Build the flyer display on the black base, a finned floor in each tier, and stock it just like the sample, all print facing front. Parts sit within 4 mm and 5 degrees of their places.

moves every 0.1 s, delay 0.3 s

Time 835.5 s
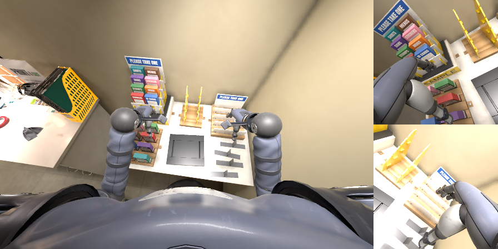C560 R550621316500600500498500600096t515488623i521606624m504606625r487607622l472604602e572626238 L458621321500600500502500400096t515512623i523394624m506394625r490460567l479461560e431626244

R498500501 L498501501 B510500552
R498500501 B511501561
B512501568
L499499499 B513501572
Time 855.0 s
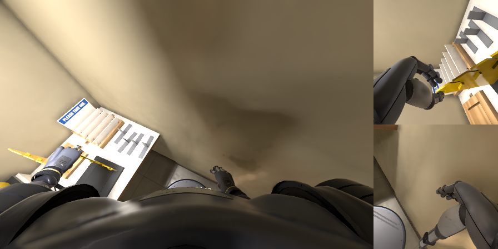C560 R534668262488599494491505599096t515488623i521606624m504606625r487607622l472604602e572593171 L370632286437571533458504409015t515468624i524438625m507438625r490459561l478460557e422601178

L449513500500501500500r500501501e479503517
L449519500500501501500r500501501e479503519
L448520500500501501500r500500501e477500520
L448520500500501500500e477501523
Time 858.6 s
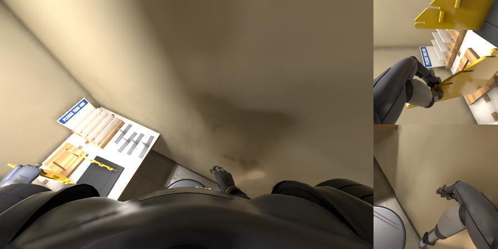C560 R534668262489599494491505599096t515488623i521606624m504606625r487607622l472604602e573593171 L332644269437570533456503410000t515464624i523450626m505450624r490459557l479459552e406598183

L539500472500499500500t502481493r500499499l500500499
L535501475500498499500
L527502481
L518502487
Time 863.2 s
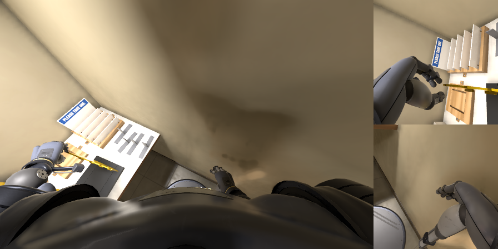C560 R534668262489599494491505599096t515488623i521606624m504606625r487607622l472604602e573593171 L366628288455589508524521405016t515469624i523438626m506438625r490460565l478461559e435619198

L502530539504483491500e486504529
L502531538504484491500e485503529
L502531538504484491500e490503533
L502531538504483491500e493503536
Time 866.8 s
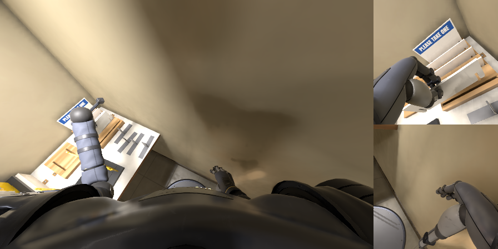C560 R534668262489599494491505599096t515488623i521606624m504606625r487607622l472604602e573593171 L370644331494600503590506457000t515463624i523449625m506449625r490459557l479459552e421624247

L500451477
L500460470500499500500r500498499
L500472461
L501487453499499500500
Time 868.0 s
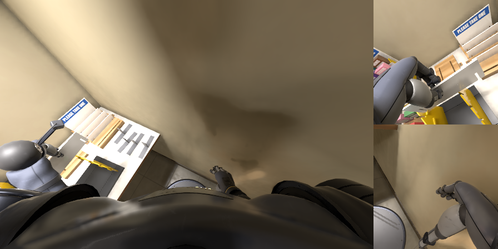C560 R534668262489599494491505599096t515488623i521606624m504606625r487607622l472604602e573593171 L371620281494600503592507462000t515463624i523449625m506449625r490457555l478458551e422623216

L527540479500499500500e516465450
L528541483t500486495m500507497e513469461
L525538485e511475473
L519530488e506483483
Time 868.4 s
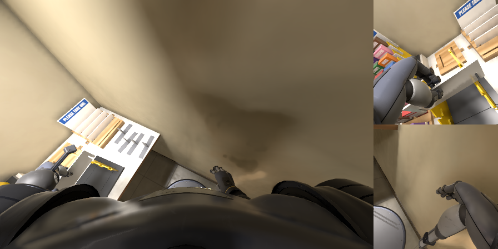C560 R534668262489599494491505599096t515488623i521606624m504606625r487607622l472604602e573593172 L376633268493600502593507463000t515463624i523449625m506449625r490457555l478458551e429610186

L514521491e507490490
L507511496e505496496
hold
hold
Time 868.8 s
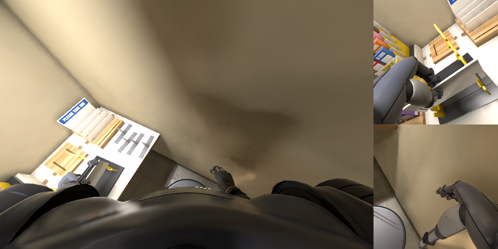C560 R534668262489599494491505599096t515488623i521606624m504606625r487607622l472604602e573593171 L387649261493600502593507464000t515463624i523449625m506449625r490457555l478458551e434599173

L500499500
L500500500
L499504500499500501500e496500499
L498509500499501502500e491498499
L498512500e487496499
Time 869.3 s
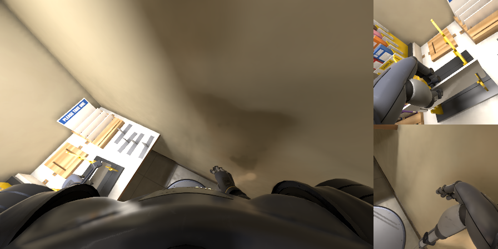C560 R534668262489599494491505599096t515488623i521606624m504606625r487607622l472604602e573593171 L389651260494600502593507464000t515463624i523449625m506449625r490457555l478458551e435598172

L499514500e484496499
L500517500e483496500
L500518499e483496501
L500516500e487498502
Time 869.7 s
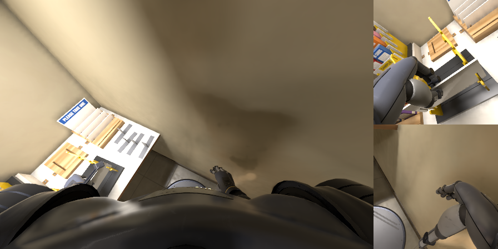C560 R534668262489599494491505599096t515488623i521606624m504606625r487607622l472604602e573593171 L388654260492600502592508463000t515463624i523449625m506449625r490457555l478458551e432597171

L500514500e491500503
L500514500e496502503
L501514500e500504503
L500513500
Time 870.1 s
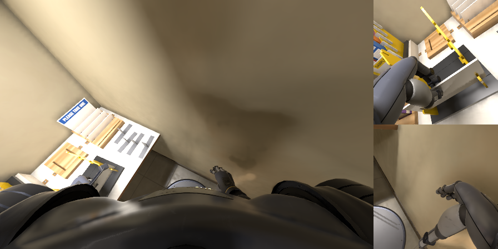C560 R534668262489599494491505599096t515488623i521606624m504606625r487607622l472604602e573593171 L388662260492600501592508463000t515463624i523449625m506449625r490457555l478458551e425596172

L500513500
L500508500
hold
hold
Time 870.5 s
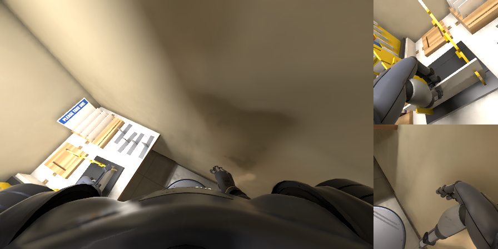C560 R534668262489599494491505599096t515488623i521606624m504606625r487607622l472604602e573593171 L388668260492600502593508463000t515463624i523449625m506449625r490457555l478458551e425597173

hold
L500501499t500493498i500503499m500504498
Lt499500500i500501500m500501500
Lt500502500i500498500m500498500
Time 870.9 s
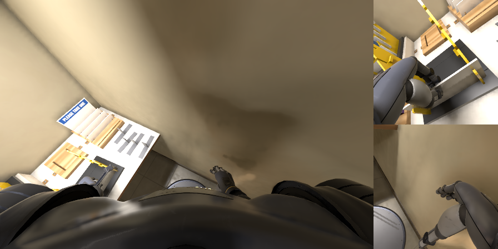C560 R534668262489599494491505599096t515488623i521606624m504606625r487607622l472604602e573593171 L388670260492600502592508463000t515463624i523449625m506449625r490457555l478458551e425598174

L500499500t500503500i500497500m500497500
L500489500t500503500i500496500m500496500
L499477502t500505500i500493500m500491500r500501502l500501501
L496468512t500502500i500494500r500504503l501502505
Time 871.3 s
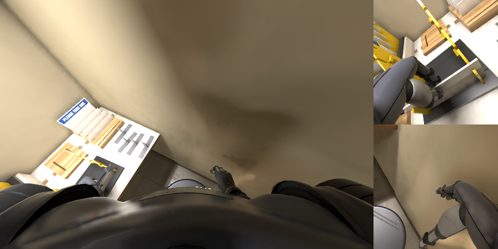C560 R534668262489599494491505599096t515488623i521606624m504606625r487607622l472604602e572593171 L388670260492600502592508463002t515465624i523448625m507448626r490457555l478458551e425598174

L492464523500501500500i500495500r500501505l500501503e477504512
L489463533r500501504l501502503e470511522
L487463538r500500506l501502503e469516530
L486463539500501500500e468517536
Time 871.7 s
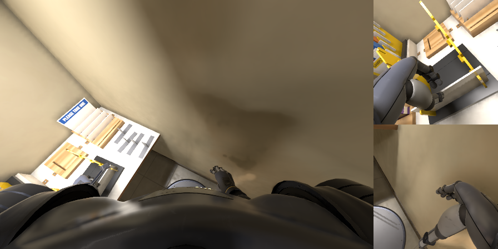C560 R534668262489599494491505599096t515488623i521606624m504606625r487607622l472604602e573593171 L388663261492600501593508463012t515469624i523442625m507441625r490458557l478459552e423597173

L486463539r500500504e468515540
L486465540500501500500l500500502e469514545
L486471542e470512548
L485492544500501500500e478511546
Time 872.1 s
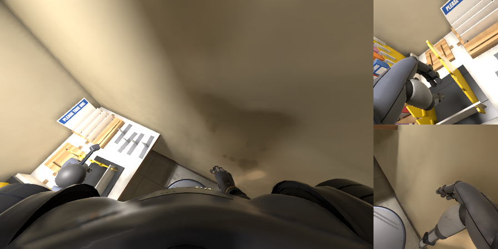C560 R534668262489599494491505599096t515488623i521606624m504606625r487607622l472604602e573593171 L383647275492600502592508462015t515469624i523439625m507438626r490460563l479461557e410603185

L484513546l500499501e486510542
L484525546501501500500e492509539
L484527545e496508537
L485528544501501500500e498508538
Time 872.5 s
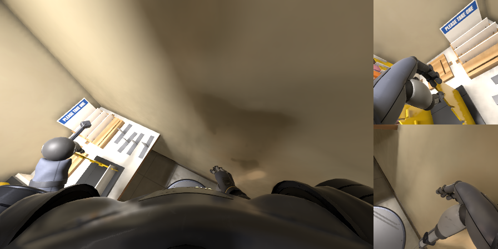C560 R534668262489599494491505599096t515488623i521606624m504606625r487607622l472604602e573593171 L376635295492600502591508460016t515469624i523438625m507438626r490460566l479462559e398608206

L485529545501502500500e500507539
L485529545e502506540
L485528545e504504541
L485529545501501501500
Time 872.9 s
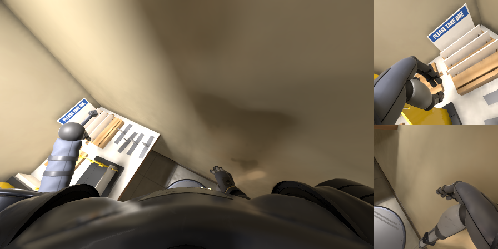C560 R534668262489599494491505599096t515488623i521606624m504606625r487607622l472604602e573593171 L369646315492600502591508459016t515469624i523438625m507438626r490460566l478461560e395612223

L486529543
L489529535501501500500
L493529525t500497501i501502501m500502500
L497528513501501500500t501497500i500501500m500503499
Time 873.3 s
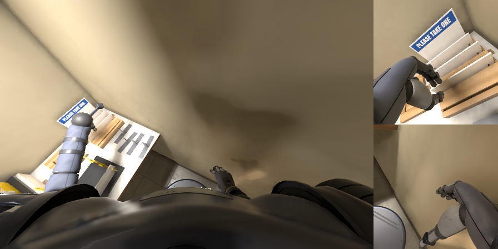C560 R534668262489599494491505599096t515488623i521606624m504606625r487607622l472604602e573593171 L361658335492600503590508458016t515469624i523438625m507438626r490460566l478461560e396613242

L500524503t500498500i500502500m500502500
L501514499
L502505499
hold
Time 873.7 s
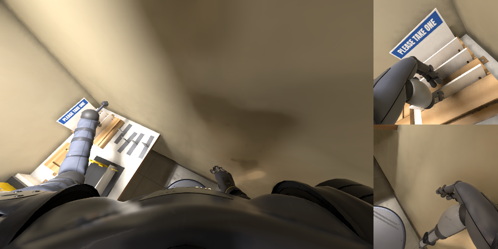C560 R534668262489599494491505599096t515488623i521606624m504606625r487607622l472604602e573593171 L357669346493600503590508457012t515467624i524440626m507440625r490460566l478461560e400613255

hold
L500501500t500497500i500505500m500505500
Lt500496500m500506500
Li500506500m500506500
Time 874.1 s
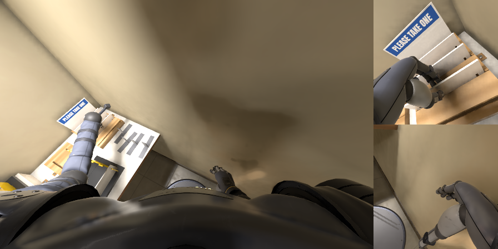C560 R534668262489599494491505599096t515488623i521606624m504606625r487607622l472604602e573593171 L358673346492600504590508457011t515466624i523441626m507440626r490460566l478461560e401613255

Lt500496500i500506499m500505499
Lt500498499i500502499m500502499
Lt501491497i499503498m499504498r500500498l501500498
Lt502485494i498506497m499506496r500500497
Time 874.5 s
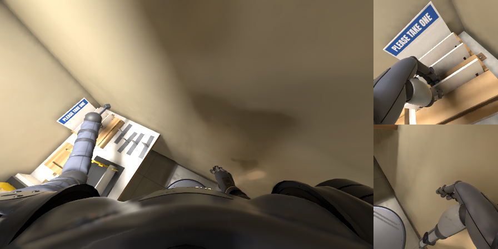C560 R534668262489599494491505599096t515488623i521606624m504606625r487607622l472604602e573593171 L358673346492600504590508457003t515463624i523445626m507445626r490460566l478461560e401613255

L500498500t502483494i498507497m499507496r500500497l501500497
L500489500i498508497m499508496r500500497
L500479499r500500497l501500497
L500472495r500500497
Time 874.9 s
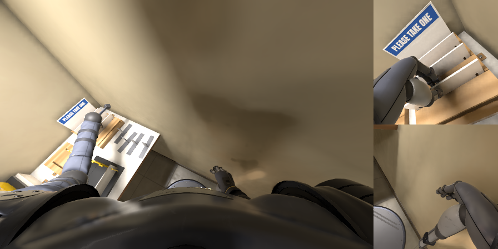C560 R534668262489599494491505599096t515488623i521606624m504606625r487607622l472604602e573593171 L358673346492600504590508457000t515462624i523447625m506447625r490460564l479461558e401613255

L502469489t502485494r500500497l500500498
L502464479r500500497l500500498e486495476
L503461470500499500500e484494469
L503458466r500499498l500499498
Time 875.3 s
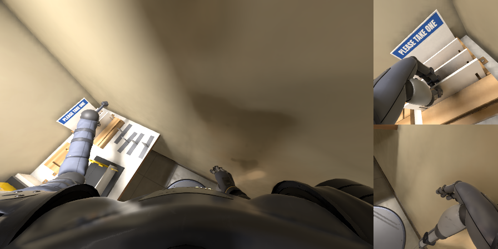C560 R534668262489599494491505599096t515488623i521606624m504606625r487607622l472604602e573593171 L358666345492600504590509457000t515461624i523447625m506447625r490460561l479461555e399613253

L504458465500499499500
L503458466499499499500
L503458466r499499499l500499499
L504458466499499500500
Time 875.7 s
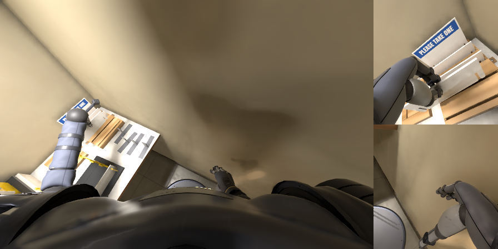C560 R534668262489599494491505599096t515488623i521606624m504606625r487607622l472604602e573593171 L359650334492600504590509458000t515461624i523447625m506447625r491460558l479460553e393611241

L504458465
L503459464500499499500t501485494r500498499l500499500e492490478
L503462463500498499500e494491477
L504472457
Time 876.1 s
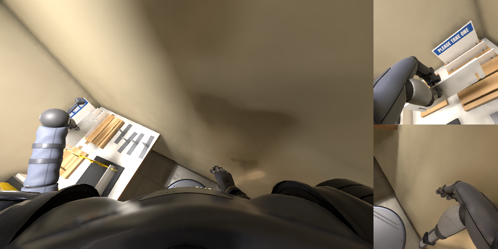C560 R534668262489599494491505599096t515488623i521606624m504606625r487607622l472604602e573593171 L361631319492600504591509459000t515461624i523447625m506447625r490459557l478459551e389608229

L505484451499498499500
L505496447
L505505446499498500500
L506516449e539500447
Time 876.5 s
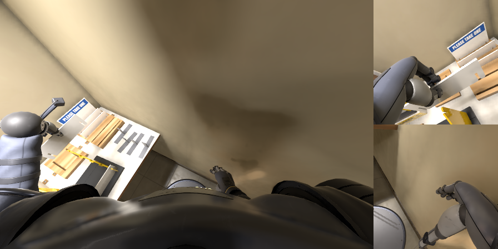C560 R534668262489599494491505599096t515488623i521606624m504606625r487607622l472604602e573593171 L362616303493600504591508460000t515461624i523447625m506447625r490457556l478458551e388605218

L509525454e545496449
L516533464499499499500e548497457
L523538473e548498467
L527539481500499500500e544496473
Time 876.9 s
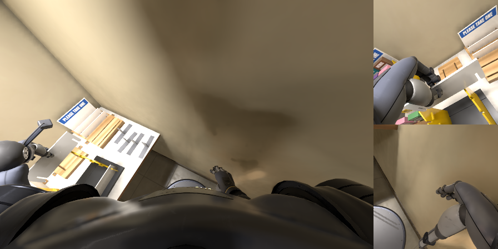C560 R534668262489599494491505599096t515488623i521606624m504606625r487607622l472604602e573593171 L364616283493600503592508462000t515461624i523447625m506447625r490457556l478458551e402606197

L526536485e529487474
L521528488500499500500e518487481
L515520491e515493489
L507511496
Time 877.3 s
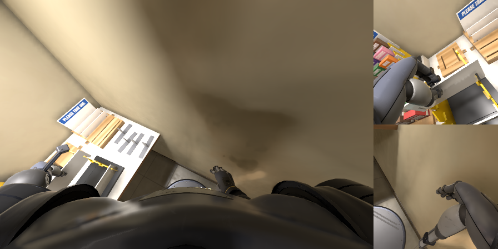C560 R534668262489599494491505599096t515488623i521606624m504606625r487607622l472604602e573593171 L372631268494600502593507463000t515461624i523447625m506447625r490457556l478458551e422604181

hold
hold
hold
L501504500501501501500
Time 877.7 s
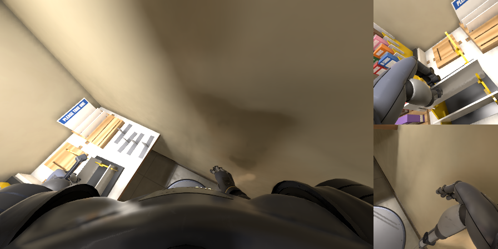C560 R534668262489599494491505599096t515488623i521606624m504606625r487607622l472604602e573593172 L380642264493600502593507464000t515461624i523447625m506447625r490457556l478458551e429601175

L501509500502501502500
L501512499
L500514500
L500517501
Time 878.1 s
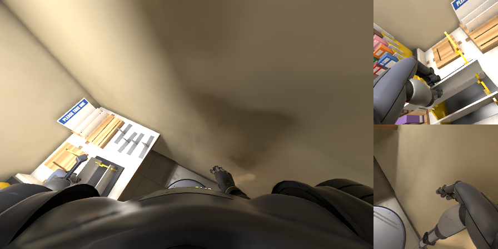C560 R534668262489599494491505599096t515488623i521606624m504606625r487607622l472604602e573593171 L380643263493600503593508464000t515461624i523447625m506447625r490457556l478458551e429601175

L500518500e497499499
L500517500500500501500e488494497
L500515500e485493497
L500514500e488495499
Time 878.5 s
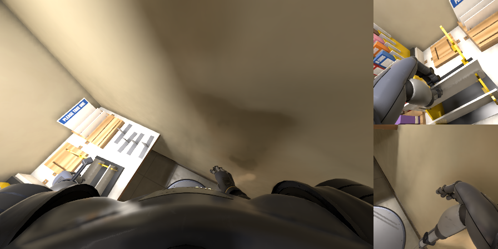C560 R534668262489599494491505599096t515488623i521606624m504606625r487607622l472604602e573593171 L380649264492600504593509464000t515461624i523447625m506447625r490457556l478458551e433602175

L500513500e490497500
L500513500e488497500
L500513500e486496500
L500508499e491497500
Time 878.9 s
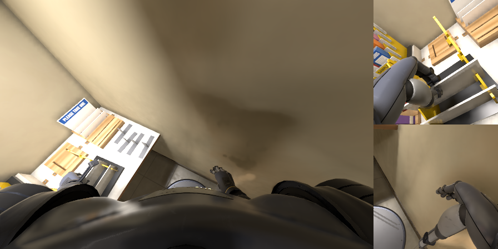C560 R534668262489599494491505599096t515488623i521606624m504606625r487607622l472604602e573593171 L380656264491600504593510464000t515461624i523447625m506447625r490457556l478458551e428599174

hold
L500500500
hold
Lt500489496i499506498m500506497
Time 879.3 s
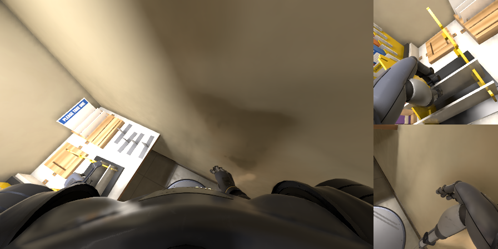C560 R534668262489599494491505599096t515488623i521606624m504606625r487607622l472604602e573593171 L380661263491600504593510464000t515461624i523447625m506447625r490457556l478458551e423598174

L500501500t500496499i500502499m500502499
Lt500501500i500499500m500499500
Lt500502500i500498500m500498500
L500499500t500503500i500497500m500497500
L500490500t500504500i500496500m500496500
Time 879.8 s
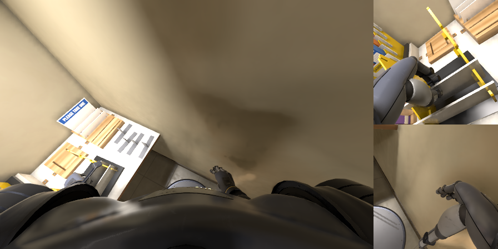C560 R534668262489599494491505599096t515488623i521606624m504606625r487607622l472604602e573593171 L380661263491600504593510464000t514462624i523447625m506447625r490457556l478458551e423598174

L499479502t500504500i500494500m500494500r500502504l501502503
L496470510r500501503l500501503
L492466520500501500500t501502500r500502506l500502505e475502512
L489464529r500500504l500501503e467506522
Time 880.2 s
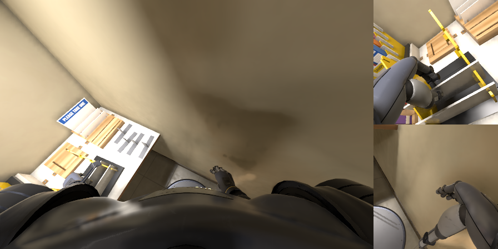C560 R534668262489599494491505599096t515488623i521606624m504606625r487607622l472604602e573593171 L380660263491600504593510464007t514465624i523443625m506443625r490457556l478458551e423598174

L487464534r500500504e464510531
L486465537500501500500r500500502l501500502
L485466537r500500502
L484471539500501500500r500500502
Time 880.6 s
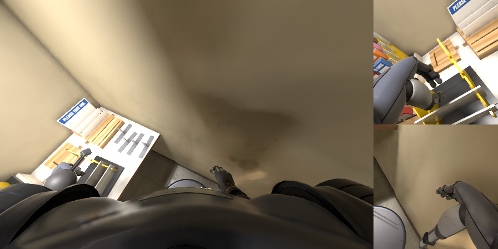C560 R534668262489599494491505599096t515488623i521606624m504606625r487607622l472604602e572593172 L377646271491600504592510463014t515468624i523439625m506439625r490459562l478460556e413598179

L484480542l500500502e467505548
L483497544499501500500r500501501
L482513544r500501501
L483523543500501500500
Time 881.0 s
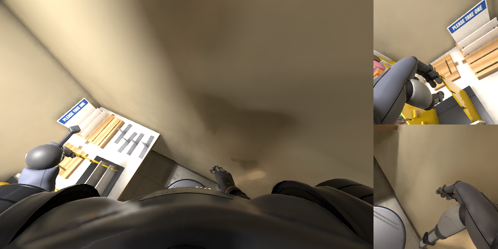C560 R534668262489599494491505599096t515488623i521606624m504606625r487607622l472604602e573593172 L370631290491600504592510461015t515468624i523439625m506439625r490459565l479460558e399603196

L484526542501501500500
L485528541501502500500e496505535
L484528542e497504536
L484528542
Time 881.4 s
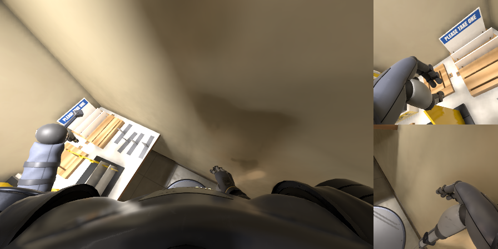C560 R534668262489599494491505599096t515488623i521606624m504606625r487607622l472604602e573593171 L363636308492600503591509460015t515468624i523439625m506439625r490460566l478461560e390606215

L484528542501501500500
L485529541
L485529541500502500500
L486529542
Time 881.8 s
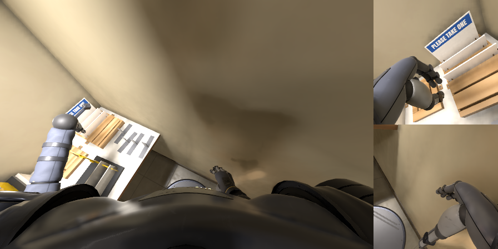C560 R534668262489599494491505599096t515488623i521606624m504606625r487607622l472604602e573593171 L355648327492600503591509459015t515468624i523439625m506439625r490460566l478461560e389608232

L486528540
L490529531
L494528521501501500500t500498501i500502500m501502500
L498526510t500497499m500502499
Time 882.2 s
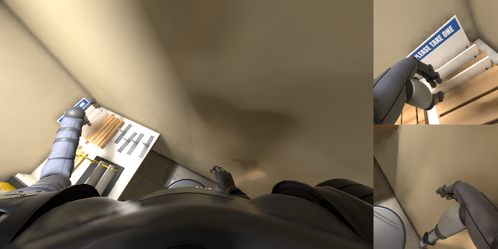C560 R534668262489599494491505599096t515488623i521606624m504606625r487607622l472604602e573593171 L349658342493600503590508458015t515468624i523439625m506439625r490460566l478461560e392608251

L501522503t500498500m500501500
L502514500t500496499i500502499m500502499r500500499
Lt500500501i501500500m500500501r499500500
Lt500498500i500502500m500501500r500500499
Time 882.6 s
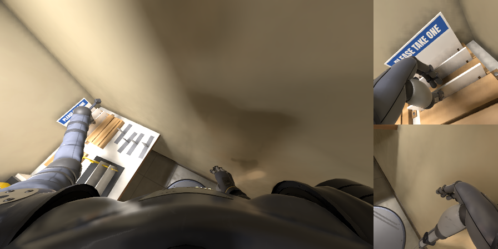C560 R534668262489599494491505599096t515488623i521606624m504606625r487607622l472604602e573593171 L345671352493600503590508457011t515466624i523440625m506440625r490460566l478461560e396607264

Lt500502501i500499501m500499501r500500501
Lt500497500i500503500m500504500
L500501500t500496500i500505500m500505500
Lt500495500m500506500
L500500500t500496500i500505500m500505500
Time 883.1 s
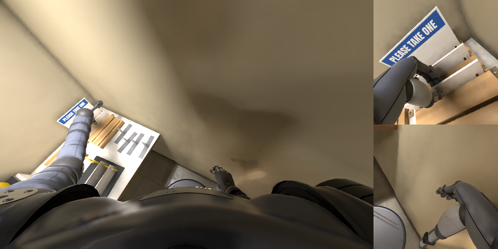C560 R534668262489599494491505599096t515488623i521606624m504606625r487607622l472604602e573593171 L345673352493600504590508457008t515465624i524442625m506441625r490460566l478461560e398607266

Lt500497499i500501499m500501499r500500499
Lt501490496i499504498m500504497r500500497l501500498
L500500500t502484493i498506497m499506496
Lt502484493i498507497m499508496r500500497l501500497
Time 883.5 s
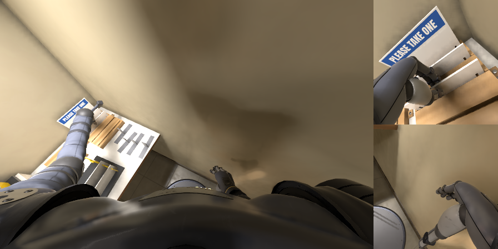C560 R534668262489599494491505599096t515488623i521606624m504606625r487607622l472604602e573593171 L345673352493600504590508457002t515462625i524446626m506446626r490460567l478460560e398607266

L500497500i498508497r500500497
L501489500r500500497l500500498
L500480499r500500497l500500498
L501475495r500500497l500500498
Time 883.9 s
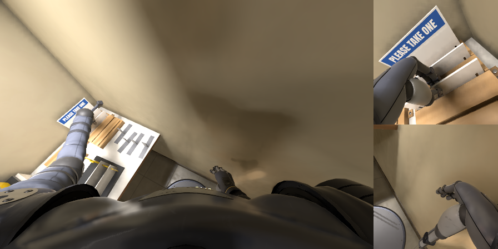C560 R534668262489599494491505599096t515488623i521606624m504606625r487607622l472604602e573593171 L345674352493600504590508457000t515460624i524446625m506446625r490460564l479460558e398607266

L502472488
L505470477r500499497l500499498e485500469
L506468467500499500500e483499460
L508467461e484498457
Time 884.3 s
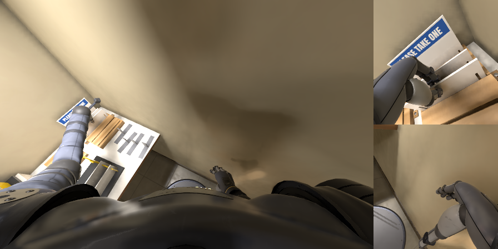C560 R534668262489599494491505599096t515488623i521606624m504606625r487607622l472604602e573593171 L345666351492600504590508457000t515460623i523446625m506446625r490460560l479460555e396607262

L508466460500499499500t501485495r500499499l500499498
L508467460499499499500
L508467461499498500500
L508467461r499499499
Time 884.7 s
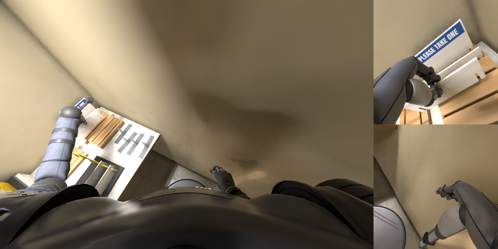C560 R534668262489599494491505599096t515488623i521606624m504606625r487607622l472604602e573593171 L348653339492600504590509458000t515460623i523446625m506446625r490459557l478459553e389607246

L508466460
L508466460499499499500
L508467460e498491469
L508467461499498499500e500491469
